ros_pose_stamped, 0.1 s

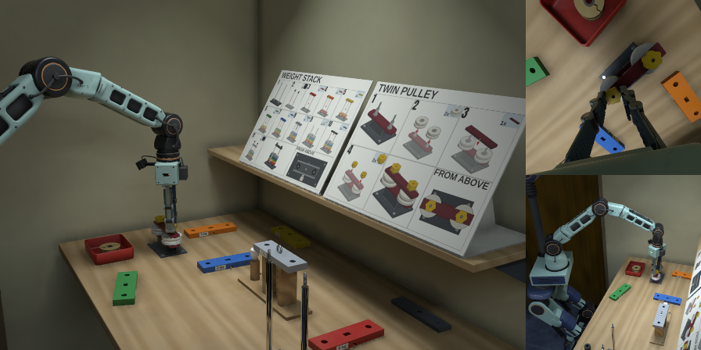R 643 9 95, 0 0 -100, 75 67 0, 29. Camera -325 -1220 628, 72 65 -25, 67 -74 0
pose: {position: {x: 0.6426, y: 0.0093, z: 0.0951}, orientation: {x: 0.408, y: 0.913, z: 0.001, w: 0.001}}
gripper: {position: 0.0293}

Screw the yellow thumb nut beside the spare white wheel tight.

pose: {position: {x: 0.6427, y: 0.0093, z: 0.0952}, orientation: {x: 0.618, y: 0.786, z: 0.001, w: 0.001}}
gripper: {position: 0.0152}
